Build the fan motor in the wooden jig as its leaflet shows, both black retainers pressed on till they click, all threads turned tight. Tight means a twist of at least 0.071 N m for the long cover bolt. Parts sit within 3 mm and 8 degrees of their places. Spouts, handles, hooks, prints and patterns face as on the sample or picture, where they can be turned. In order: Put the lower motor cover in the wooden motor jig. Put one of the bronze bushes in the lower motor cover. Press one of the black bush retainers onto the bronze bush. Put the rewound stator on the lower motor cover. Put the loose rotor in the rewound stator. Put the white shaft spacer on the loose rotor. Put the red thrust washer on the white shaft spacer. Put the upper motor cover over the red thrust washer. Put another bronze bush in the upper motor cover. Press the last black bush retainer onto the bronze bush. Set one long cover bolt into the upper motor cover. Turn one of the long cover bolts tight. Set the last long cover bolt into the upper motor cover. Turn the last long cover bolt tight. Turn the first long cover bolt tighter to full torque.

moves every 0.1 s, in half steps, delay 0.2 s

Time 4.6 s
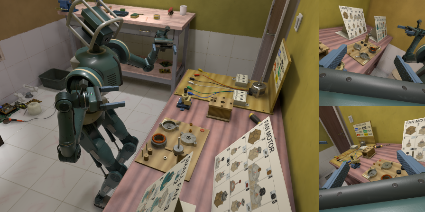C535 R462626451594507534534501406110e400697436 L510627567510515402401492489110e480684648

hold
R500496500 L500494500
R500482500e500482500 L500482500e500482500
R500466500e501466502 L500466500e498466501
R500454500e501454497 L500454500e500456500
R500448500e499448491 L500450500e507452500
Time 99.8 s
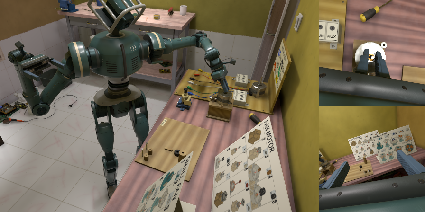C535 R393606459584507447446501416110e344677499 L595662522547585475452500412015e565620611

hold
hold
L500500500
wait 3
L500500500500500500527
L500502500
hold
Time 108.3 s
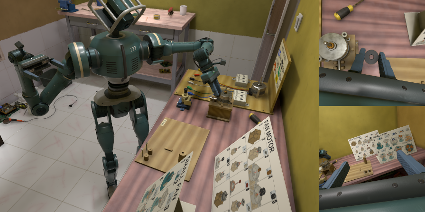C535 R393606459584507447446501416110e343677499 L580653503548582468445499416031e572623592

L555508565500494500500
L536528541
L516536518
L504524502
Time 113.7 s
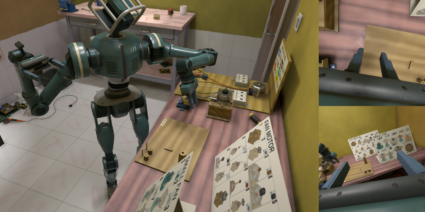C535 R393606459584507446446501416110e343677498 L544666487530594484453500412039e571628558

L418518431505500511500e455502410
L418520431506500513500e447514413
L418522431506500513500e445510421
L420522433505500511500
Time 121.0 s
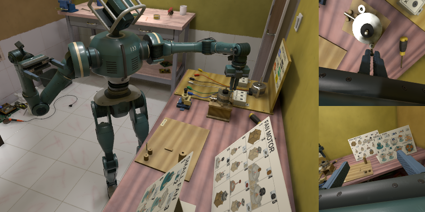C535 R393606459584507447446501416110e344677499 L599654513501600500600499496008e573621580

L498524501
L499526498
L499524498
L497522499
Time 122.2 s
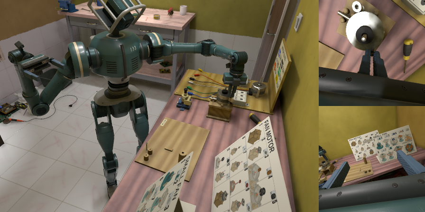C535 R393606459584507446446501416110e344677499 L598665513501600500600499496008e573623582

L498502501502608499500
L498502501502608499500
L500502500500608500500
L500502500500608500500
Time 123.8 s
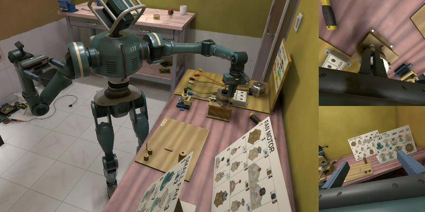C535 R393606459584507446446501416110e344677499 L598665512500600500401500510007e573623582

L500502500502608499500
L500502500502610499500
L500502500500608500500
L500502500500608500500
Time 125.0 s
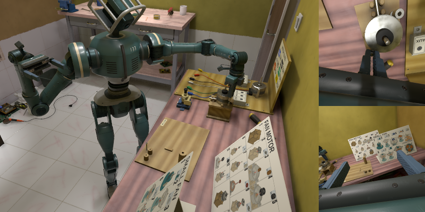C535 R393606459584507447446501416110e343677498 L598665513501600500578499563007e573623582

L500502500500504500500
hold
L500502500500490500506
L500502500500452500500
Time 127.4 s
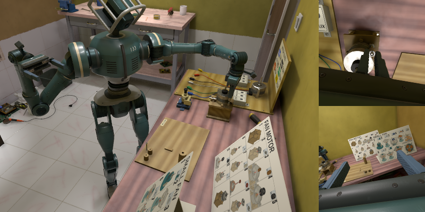C535 R393606459584507446446501416110e344677499 L598665513501600500458501409013e573624582

L500500500501392502500
L500498500498392501500
L498500501500390500500
L500500500500390500500
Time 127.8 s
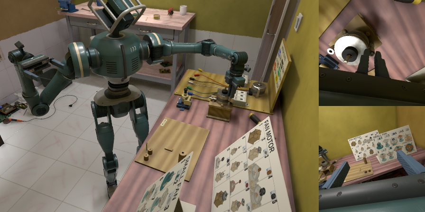C535 R393606459584507446446501416110e344677498 L598665512501600500539500408013e573623582

L500500500498392501500
L500500500498392501500
L500500500501400502500
L500500500501436502500
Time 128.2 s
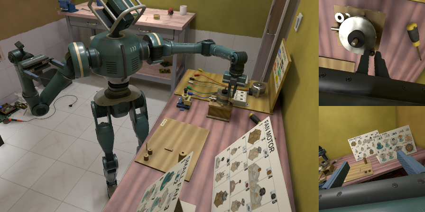C535 R393606459584507446446501416110e344677498 L598665513501600500594499467013e573624582

L500500500500478500500
hold
hold
L502500499500546500494
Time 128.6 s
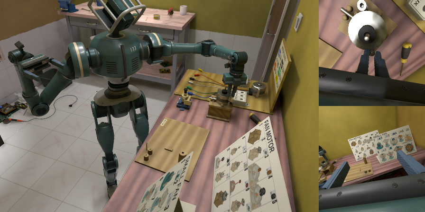C535 R393606459584507446446501416110e344677498 L598665513501600501600499505013e573624582

Re498500501 L502500499500592500500e499494503
L500500500500608500500
L500500500499610498500
L500500500501612497500
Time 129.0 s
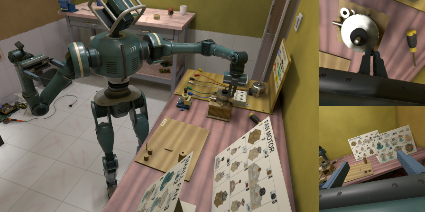C535 R393606459584507446446501416110e343677498 L598665513501600500588500453008e573623582

L500500500502610499500
L498500501502608499500
L500500500500608500500
L500500500500608500500
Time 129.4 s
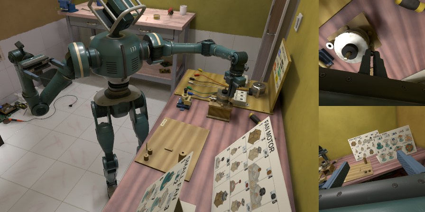C535 R393606459584507446446501416110e343677498 L598665513501600500533500406008e573623582

Re500500500 L500500500500610500500e499494503
L500500500499610498500
L500500500499608498500
L500500500502608499500
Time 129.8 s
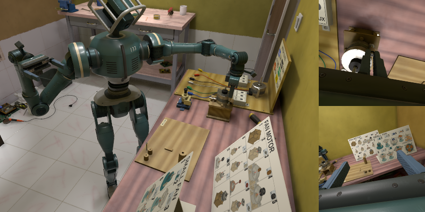C535 R393606459584507446446501416110e343677498 L598665513501600500443500418008e573623582

L500500500502610499500
L500500500500610500500
L500500500500608500500
L500500500501608497500
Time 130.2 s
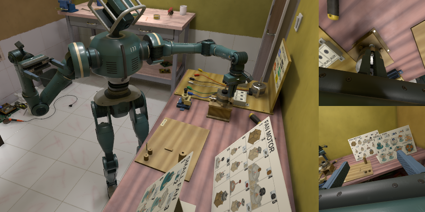C535 R393606459584507446446501416110e343677498 L598665512500600500401500487008e573623582

L500500500501610497500
Re500500500 L500500500500608500500e499494503
L500498500500610500500
L500498500500610500500
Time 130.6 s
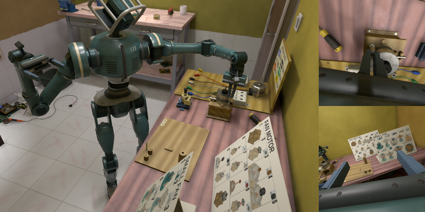C535 R393606459584507447446501416110e343677498 L598665512501600500417501556008e573624582

L500498500502610499500
L500498500502608499500
L500498500500608500500
L500498500500610500500
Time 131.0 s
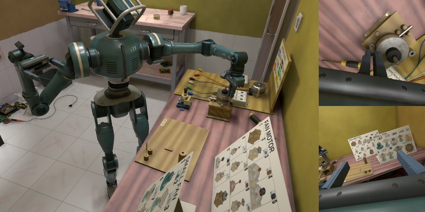C535 R393606459584507447446501416110e343677498 L598665513501600501485500599008e573623582

L500498500499610498500
L500498500499610498500e499494503
L500498500502602499500
L500500500502562499500
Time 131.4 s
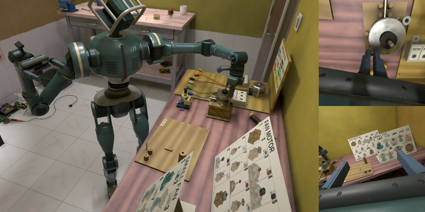C535 R393606459584507447446501416110e343677498 L598665513501600500564500577008e573624582

L498500501500520500500
L498498501500504500500
hold
hold
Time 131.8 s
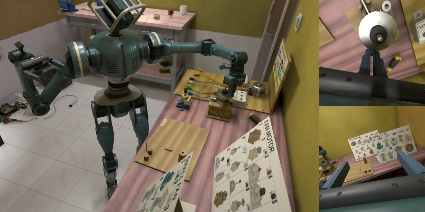C535 R393606459584507446446501416110e344677499 L598665513501600500588499547008e573623582

hold
hold
hold
L500496500
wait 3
L500498500500454500506
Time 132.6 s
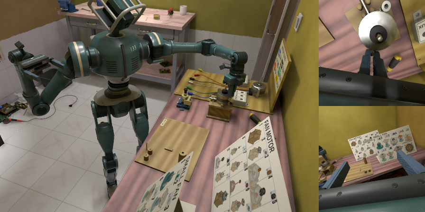C535 R393606459584507447446501416110e344677499 L598665513501600500588499547008e573623582

L500498500500406500500
L498500501500392500500
L500502500498390501500
L500500500498392501500
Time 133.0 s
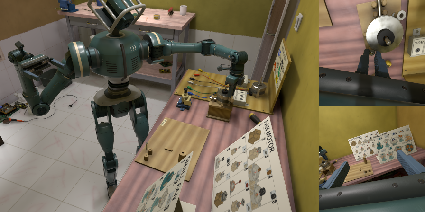C535 R393606459584507446446501416110e344677499 L598664513501600501559499581014e573623582

L500500500499392503500
Re499500498 L500500500501390502500e500494500
L500500500500390500500
L500498500500390500500
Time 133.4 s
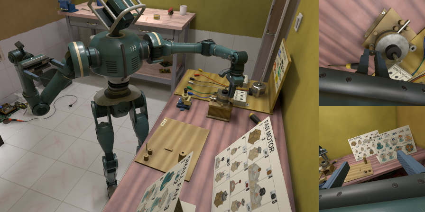C535 R393606459584507446446501416110e344677499 L598664513500600500480500598014e573624582

L500500500498392501500
L500500500498390501500
L500500500500392500500
L500500500500392500500
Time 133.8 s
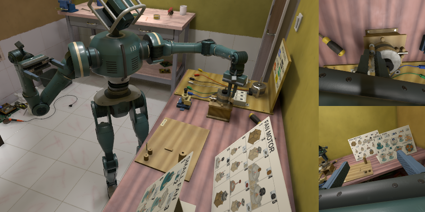C535 R393606459584507447446502416110e344677499 L598664512501600500414501551014e573623582

L500500500500390500500
L500500500498392501500
Re499500498 L500500500498390501500e499494503
L500500500500392500500
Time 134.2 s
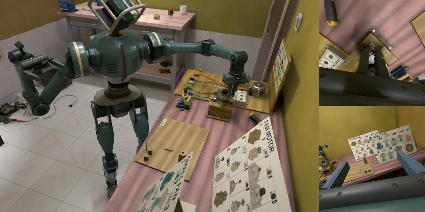C535 R393606459584507446446501416110e344677499 L598664513501600500408501460014e573624582

L500500500500390500500
L500502500499390503500
L501500502498390501500
L500500500500392500500
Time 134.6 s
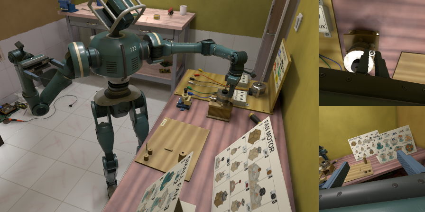C535 R393606459584507446446502416110e344677499 L598664512501600500458501409014e573623582

L500500500500392500500
L500500500498390501500
L500500500498392501500
Re499500498 L500500500501392502500e499494498
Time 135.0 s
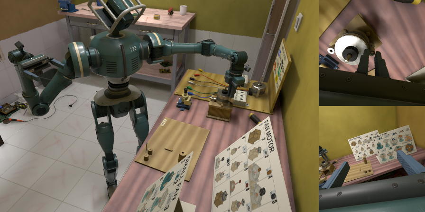C535 R393606459584507446446501416110e344677499 L598664513501600500548499413014e573624582

L500500500501390502500
L500498500498390501500
L500500500498398501500
L500500500500436500500
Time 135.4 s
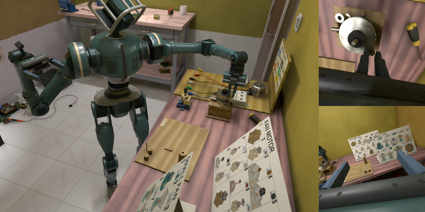C535 R393606459584507446446501416110e344677498 L598664513501600500594499466014e573623582

L500500500500476500500
hold
hold
hold
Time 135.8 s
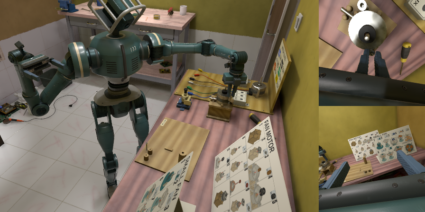C535 R393606459584507446446501416110e344677498 L598664513501600500600499505014e573623582

hold
L500502500
hold
L500502500
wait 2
L500500500500546500494
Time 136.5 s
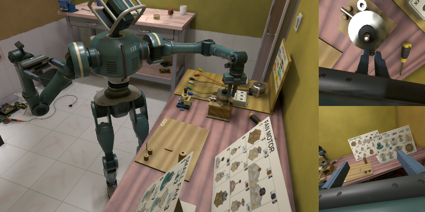C535 R393606459584507446446501416110e344677498 L598665513501600500600499505014e573623582

L500500500502594499500
L500500500502608499500
L500500500502608499500
L500500500500610500500
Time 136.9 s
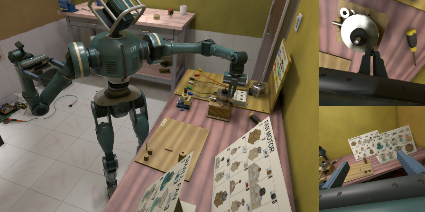C535 R393606459584507446446501416110e344677498 L598665513501600500592499461008e573624582

Re499500498 L500500500500612500500e499494503
L500500500500610500500
L500500500502610499500
L500500500501608497500
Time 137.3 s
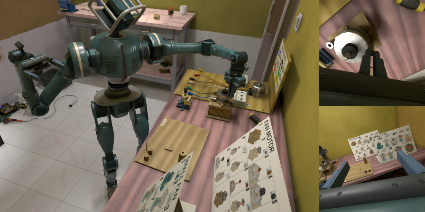C535 R393606459584507446446501416110e344677498 L598665513501600500533500406008e573623582

L500500500499610498500
L500500500500610500500
L500500500502608499500
L500500500502610499500
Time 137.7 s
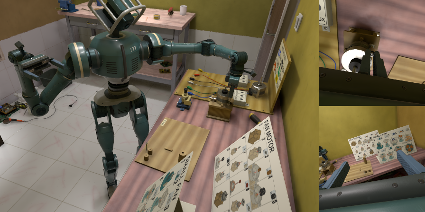C535 R393606459584507446446501416110e344677498 L598665512501600500443500418008e573623582

L500500500500608500500
L501500502500608500500e499494503
Re498500504 L501500502500610500500
L498500501500610500500
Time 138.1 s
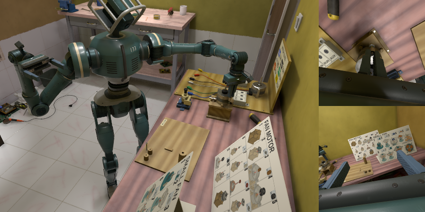C535 R393606459584507447446502416110e344677498 L598665512501600500403501476008e573624582

Re496498498 L498500501502610499500e500496500
L500500500501608497500
L500500500500608500500
L500500500500610500500
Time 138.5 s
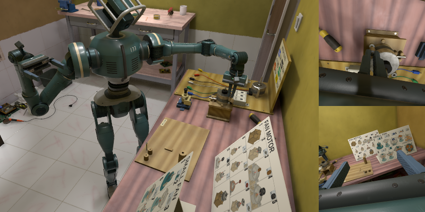C535 R393606459584507446446501416110e343677499 L598665513501600500423501564008e573623582

L500500500500610500500
L500500500502610499500
L500500500502608499500
L500500500500608500500
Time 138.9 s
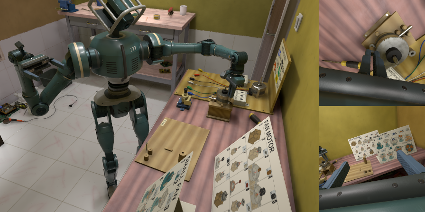C535 R393606459584507447446501416110e343677499 L598665513500600500486500599008e573623582

L502500499500610500500
L502500499499608498500e499494503
L500500500499602498500
L500500500502564499500
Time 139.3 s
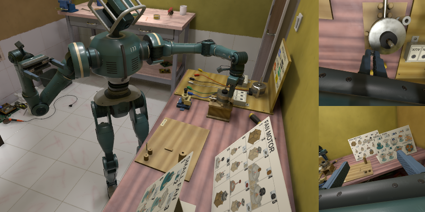C535 R393606459584507447446501416110e343677499 L598665513500600500563499577008e573624582

L500500500502522499500
L500500500500504500500
hold
hold
